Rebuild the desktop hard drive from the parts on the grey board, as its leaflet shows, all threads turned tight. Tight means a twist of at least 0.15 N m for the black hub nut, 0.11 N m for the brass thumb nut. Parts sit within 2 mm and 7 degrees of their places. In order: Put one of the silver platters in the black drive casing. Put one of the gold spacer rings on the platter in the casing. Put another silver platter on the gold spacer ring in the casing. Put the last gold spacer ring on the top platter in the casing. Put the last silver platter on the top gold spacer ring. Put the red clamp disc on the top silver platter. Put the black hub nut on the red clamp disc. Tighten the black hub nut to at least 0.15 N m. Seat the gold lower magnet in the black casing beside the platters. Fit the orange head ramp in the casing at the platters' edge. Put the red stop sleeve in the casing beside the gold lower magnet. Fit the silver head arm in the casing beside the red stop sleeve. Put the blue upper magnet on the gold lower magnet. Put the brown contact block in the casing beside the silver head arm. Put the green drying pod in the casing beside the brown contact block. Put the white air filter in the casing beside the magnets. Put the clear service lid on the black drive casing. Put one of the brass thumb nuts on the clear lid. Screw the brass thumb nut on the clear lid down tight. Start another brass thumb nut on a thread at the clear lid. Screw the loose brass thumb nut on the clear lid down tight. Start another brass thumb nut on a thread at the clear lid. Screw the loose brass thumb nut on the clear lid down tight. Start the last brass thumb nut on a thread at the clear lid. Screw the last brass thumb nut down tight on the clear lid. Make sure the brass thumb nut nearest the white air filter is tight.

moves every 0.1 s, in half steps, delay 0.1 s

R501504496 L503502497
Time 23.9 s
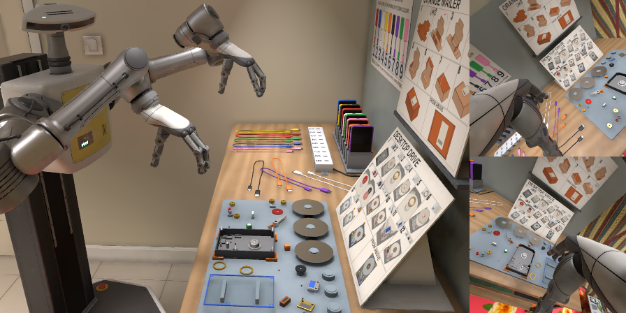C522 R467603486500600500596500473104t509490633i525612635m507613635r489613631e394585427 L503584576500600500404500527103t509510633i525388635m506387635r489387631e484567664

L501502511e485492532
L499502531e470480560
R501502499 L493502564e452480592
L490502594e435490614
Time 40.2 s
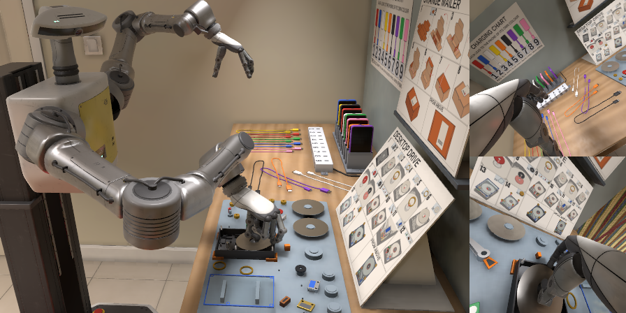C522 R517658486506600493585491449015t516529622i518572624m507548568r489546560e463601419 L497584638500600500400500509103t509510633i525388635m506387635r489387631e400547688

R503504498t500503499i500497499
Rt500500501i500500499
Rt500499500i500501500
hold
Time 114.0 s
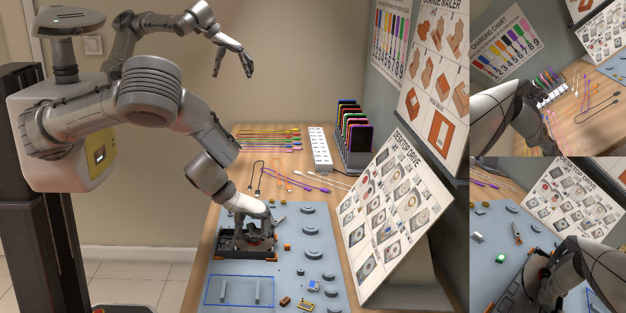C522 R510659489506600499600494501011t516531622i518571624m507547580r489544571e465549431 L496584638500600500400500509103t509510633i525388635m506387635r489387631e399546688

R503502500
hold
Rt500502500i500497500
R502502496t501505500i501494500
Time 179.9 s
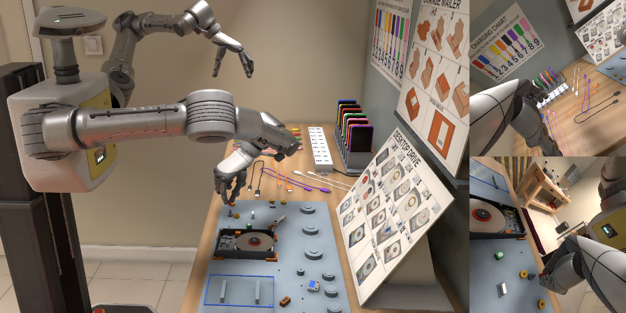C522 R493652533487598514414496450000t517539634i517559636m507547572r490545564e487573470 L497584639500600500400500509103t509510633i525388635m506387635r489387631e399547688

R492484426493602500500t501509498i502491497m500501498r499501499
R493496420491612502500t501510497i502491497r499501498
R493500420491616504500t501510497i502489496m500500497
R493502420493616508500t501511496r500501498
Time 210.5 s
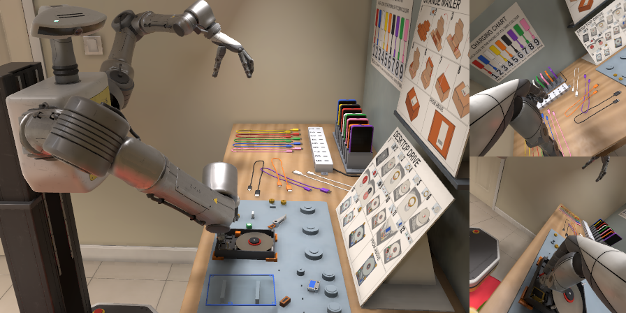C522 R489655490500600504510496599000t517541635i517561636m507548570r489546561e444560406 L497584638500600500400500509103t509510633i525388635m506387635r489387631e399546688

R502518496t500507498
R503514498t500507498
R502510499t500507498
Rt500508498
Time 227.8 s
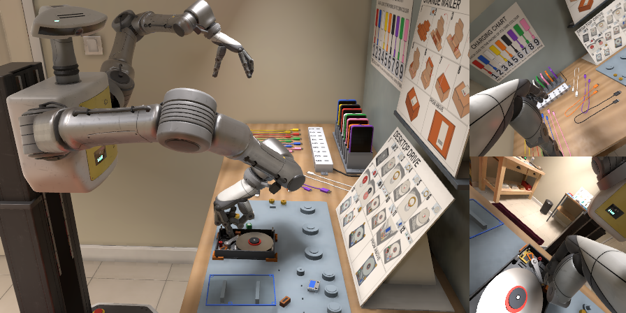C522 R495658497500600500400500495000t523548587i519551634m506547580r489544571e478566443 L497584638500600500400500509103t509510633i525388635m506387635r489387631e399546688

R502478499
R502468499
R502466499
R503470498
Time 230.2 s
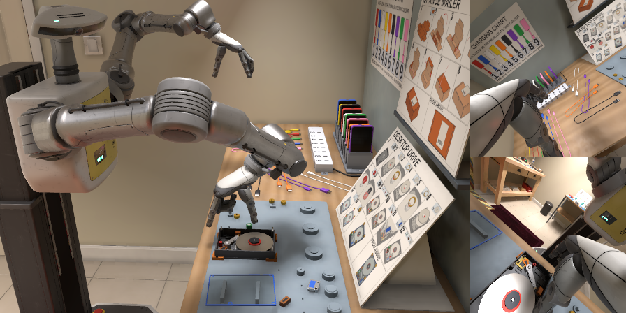C522 R496649497500600500400500494069t509493634i516609635m506547580r489544571e477561442 L497584638500600500400500509103t509510633i525388635m506387635r489387631e399546688

R545502454500466503500t502510499i500490498
R550502447498462501500t502509496i500490495
R554502445498460501500t502509493i500490492
R554502442498458501500t503510490i500490490
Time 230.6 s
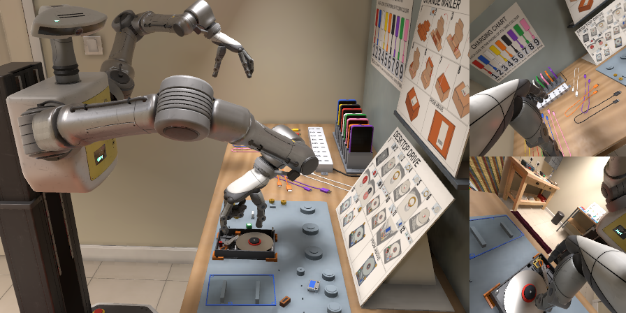C522 R504649488499600500404499473045t512508633i516593634m506547580r489544571e478561445 L497584638500600500400500509103t509510633i525388635m506387635r489387631e399546688

R554504442498458501500t502510492i500490493
R554504442497458500500t502510495i501491496
R555504444497458500500t499500502i500498500
R555502444497458500500t500507499i501492497m500500497r500500498
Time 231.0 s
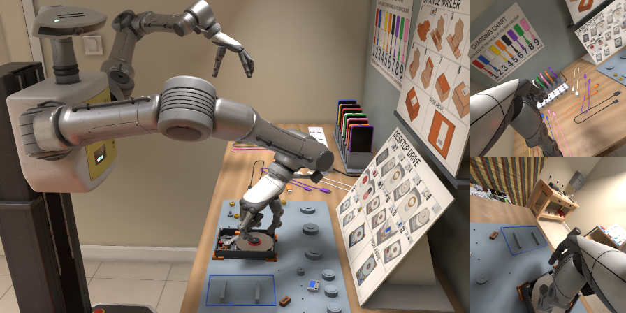C522 R514649476497600499416497446026t515521623i517580624m506547580r489544571e479562447 L497584638500600500400500509103t509510633i525388635m506387635r489387631e399546688

R555502444497460500500t499495501i500498500m501500500r501500500
R554502442497460500500t500500498m500500501r500500501
R552506443497460500500t500499499m500500502r500500501
R554514445497460500500
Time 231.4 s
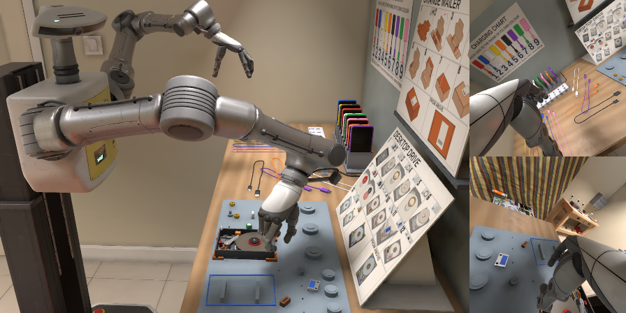C522 R525649465497600498434496425025t515520624i517576623m507547580r490544571e479562448 L497584638500600500400500509103t509510633i525388635m506387635r489387631e399546688

R550522447497462500500t501503499
R545530454497466500500t500503499i500497499
R537532462498472497500t501510498i502490497m500500497r500500498
R525528474499480498500t500502500i500501500m501500500r500499500
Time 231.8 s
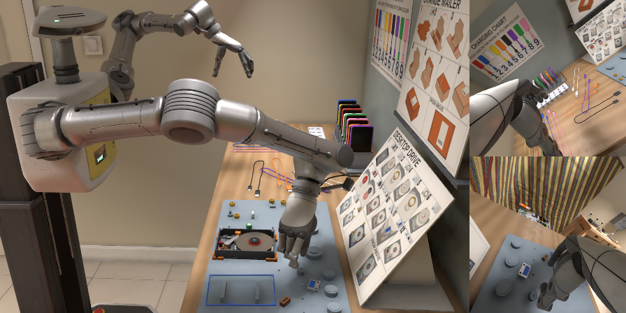C522 R535652454497600496456495410022t515523622i517576624m507547580r489544571e480564448 L497584638500600500400500509103t509510633i525388635m506387635r489387631e399546688

R515518484499488498500m500500501r500500501
R508510494m500500502r500500501
hold
hold
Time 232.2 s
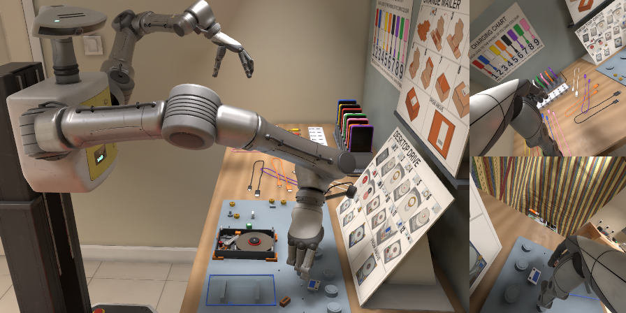C522 R538655451498600495465494407020t516526622i517576623m507547580r489543571e480566448 L497584638500600500400500509103t509510633i525388635m506387635r489387631e399546688

hold
hold
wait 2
R505508496
R508514494
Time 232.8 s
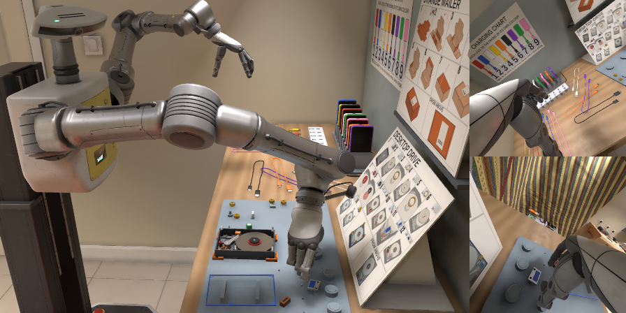C522 R538655451498600495465494407020t516525622i517577624m507547580r489543571e480566448 L497584638500600500400500509103t509510633i525388635m506387635r489387631e399546688

R512520493
R514524492
R514528492
R511528494
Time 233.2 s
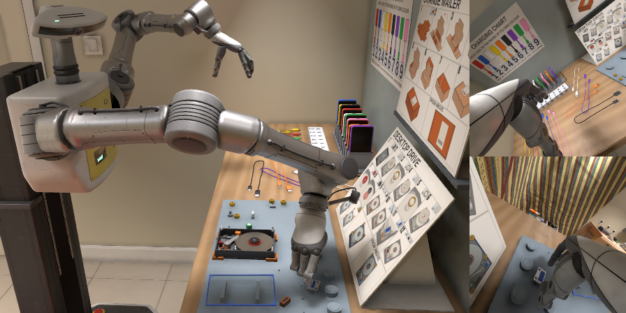C522 R540658450498600495465494407020t516525622i517577624m507547580r489543571e481569449 L497584638500600500400500509103t509510633i525388635m506387635r489387631e399546688

R506524498
R503516498
hold
hold
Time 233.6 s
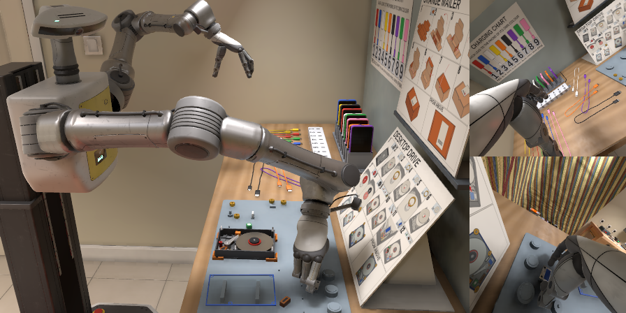C522 R541662449498600495465494407020t516525622i517577624m507547580r489543571e482572450 L497584638500600500400500509103t509510633i525388635m506387635r489387631e399546688

R502504499
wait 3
Rt500504500i500497500
Rt501505500i501495500
Rt501505500
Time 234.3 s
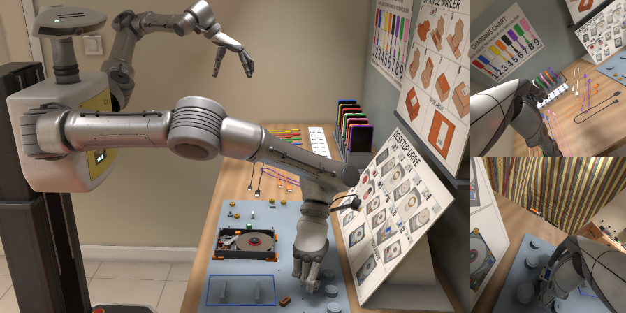C522 R541663450498600495465494407018t516527622i517575624m507547580r489543571e482572450 L497584638500600500400500509103t509510633i525388635m506387635r489387631e399546688

Rt501505500i501495500
Rt501505500i500495500
Rt500501500i499500500
Rt500505498i500495498m500500499r500500499
Rt500506498i501494497m500500497r500500497
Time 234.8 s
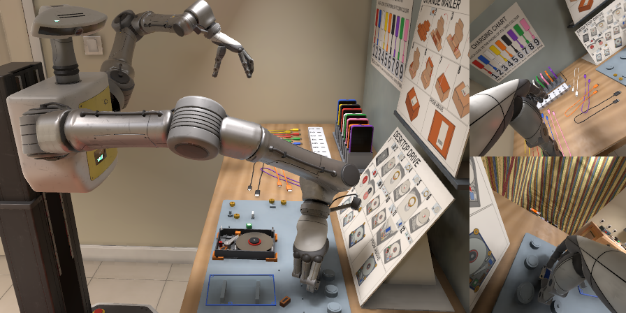C522 R541662450498600495465494407013t516530623i518571624m507547580r489543571e482572450 L496584639500600500400500509103t509510633i525388635m506387635r489387631e399546688

R502502496t501508498i502492497m500500496
R503498498t501509498i502491497r500500497
R500482500500502500500t501510498m500500497r500500497
R495462504502506499500t501510497i501490496m500500497r500500497e494462502
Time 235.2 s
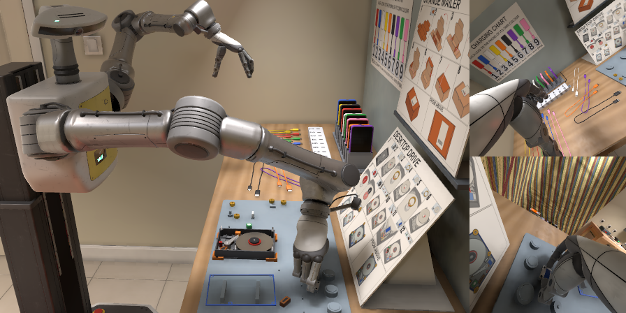C522 R541662449498600495465494407013t516530622i518571624m507547577r489544569e482572450 L497584638500600500400500509103t509510633i525388635m506387635r489387631e399546688

R481446512500516500500t501511497i501489496m500500497r500500497e492452503
R459438526501532502500t501512496i501488495m500500497r500501497e489452498
R437446542501550502500t501513496i502487495m500500497e489460496
R415470556501566502500t501513495i502486494m500500497r500501498e490476490
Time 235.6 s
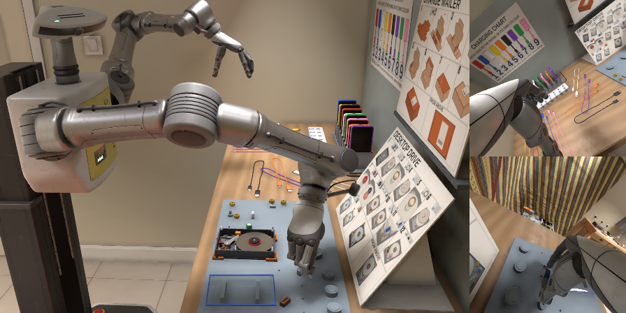C522 R538653451498600495458494410012t516531623i518572624m507547574r489544565e480564448 L497584638500600500400500509103t509510633i525388635m506387635r489387631e399546688

R399490568501578502500t501514495i503485494m500501497r500501498e490488483
R391500572502584503500t501515495e486496471
R388504571502586503500t501515495m500501498r500501498e481498462
R388508571504586505500t501515495r500501499e475500454
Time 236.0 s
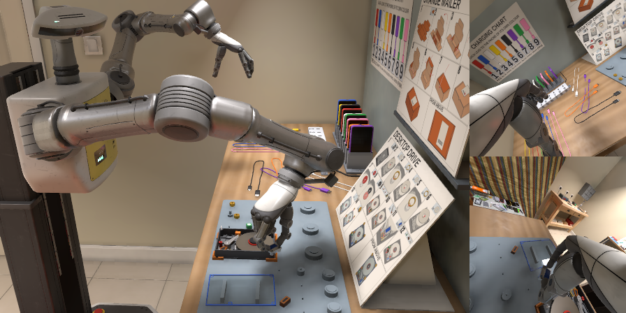C522 R517647466498600496417496445013t516531623i518572624m507548569r489545562e477561443 L497584639500600500400500509103t509510633i525388635m506387635r489387631e399547688

R398516567504580505500t501515495r500501499
R412530556504566505500t501515495
R437540540502548503500t501515495
R465540524504530502500t501515495
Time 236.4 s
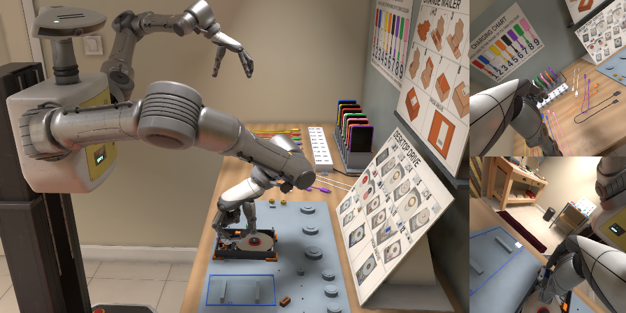C522 R498649478496600498401496491013t516531623i519572624m507548568r489546561e472562434 L496584638500600500400500509103t509510633i525388635m506387635r489387631e399547688

R486530511504514502500t501515495
Rt501515495
Rt501515495m500500499
Rt501515495
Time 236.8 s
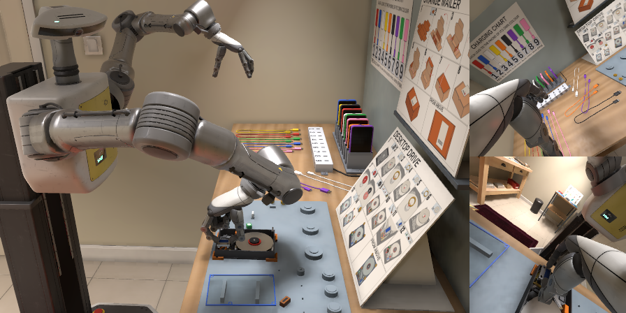C522 R491655483495600500401495509013t516531623i519572624m507548568r489546561e471565431 L497584638500600500400500509103t509510633i525388635m506387635r489387631e399547688

Rt501515495
Rt501515495
Rt501515495
Rt501515495
Rt501515495
Rt501515495
Rt501515495
Rt502515495
R503506498500502500500t502515495
R503512498501504502500t502514495
R503516498t502514495
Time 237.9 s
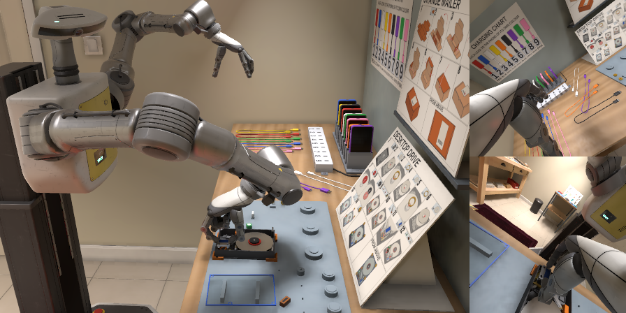C522 R491655483495600500401495509013t516531623i519572624m507548567r489546561e471565431 L497584638500600500400500509103t509510633i525388635m506387635r489387631e399547688

R503516498500502500500t502515495
R502512499t502515495
Rt502514495
Rt502514495
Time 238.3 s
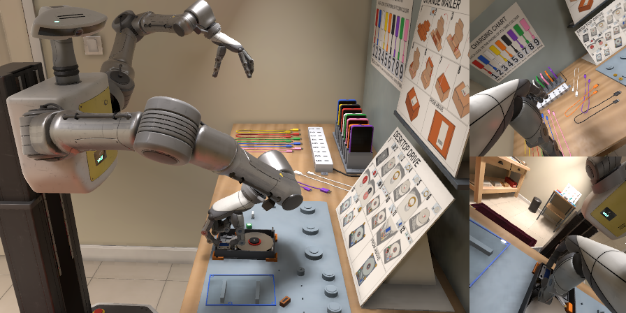C522 R491658483495600501401495511013t516531623i519572624m507548567r489546561e471567431 L497584638500600500400500509103t509510633i525388635m506387635r489387631e399547688

Rt502515495
Rt502515495
Rt501507498i501492497
Rt500499500i500499500
Ri500501500
Rt500499500
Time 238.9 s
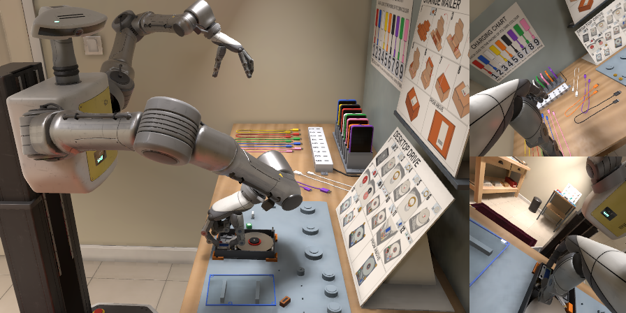C522 R491658483495600501401495511013t516530623i519571624m507548567r489546561e471567431 L497584638500600500400500509103t509510633i525388635m506387635r489387631e399547688

Rt500498500i500502500m500500501r500500501
Rt499497500i499503500m500499505r500498504
hold
hold
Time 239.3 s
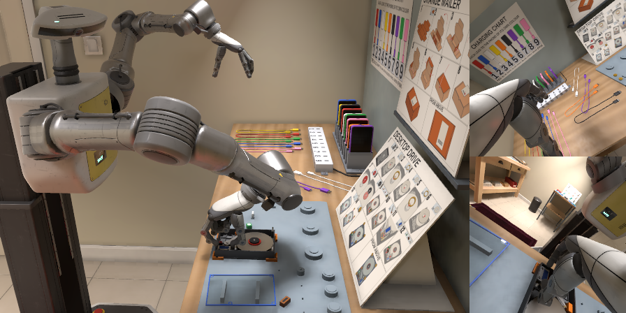C522 R491658483495600501401495511016t516528623i518574624m507548570r489545563e471567431 L497584638500600500400500509103t509510633i525388635m506387635r489387631e399547688

R503500498
R503494498
R502480499m500500502r500500502
R501464504i500499500m500500505r500499504
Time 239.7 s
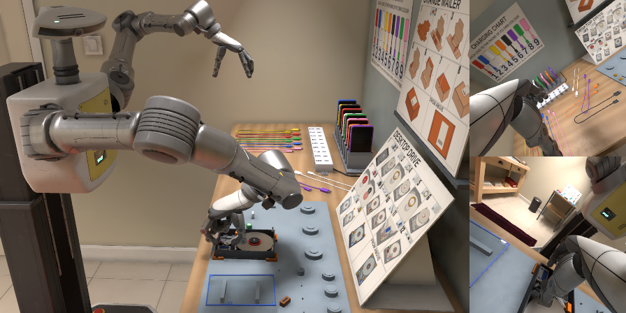C522 R491657483495600501401495511018t516527623i518575624m507547572r489544564e471567431 L497584638500600500400500509103t509510633i525388635m506387635r489387631e399547688

R503458508m500500506r500499505
R503466510m500500505r500499504
R504480509m500500503r500500503e504478515
R502492503
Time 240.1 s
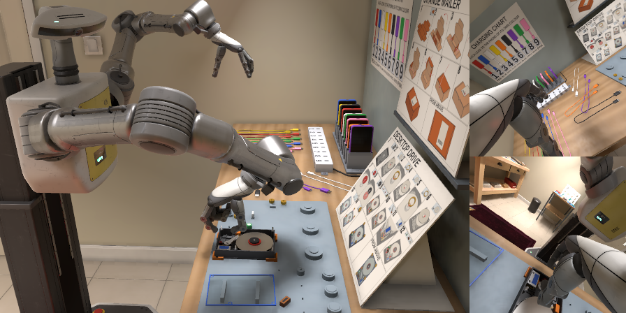C522 R491649485495600501401495511017t516527623i518574624m507547579r489543570e470562431 L496584639500600500400500509103t509510633i525388635m506387635r489387631e399547688

Rm500500501
hold
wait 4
Ri499502501
Rt498494506i498510507
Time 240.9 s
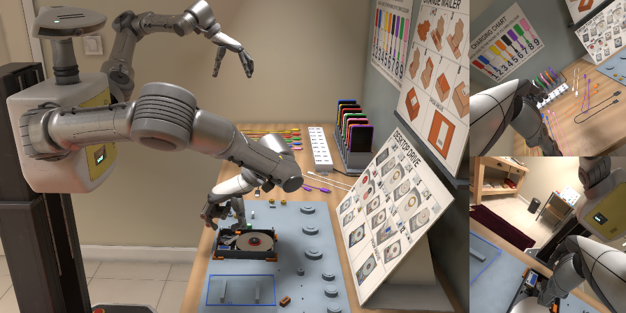C522 R491648485495600501401495511017t516527623i518574624m507547580r489544571e470561431 L497584638500600500400500509103t509510633i525388635m506387635r489387631e399547688

Rt496481512i498524512
Rt494469510i499532508
Rt495471504i501526502
hold
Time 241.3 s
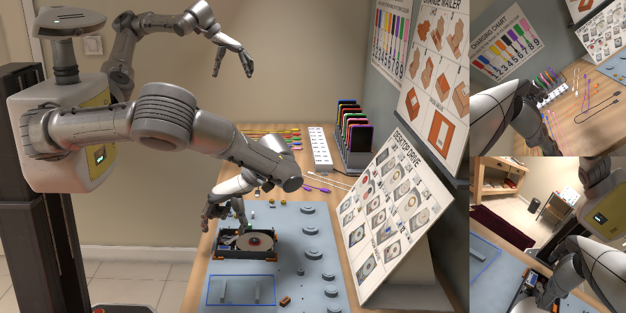C522 R491648485495600501401495511055t511504635i515603636m507547580r489544571e470561431 L497584638500600500400500509103t509510633i525388635m506387635r489387631e399547688

Ri501505499
Rt499496500
hold
hold
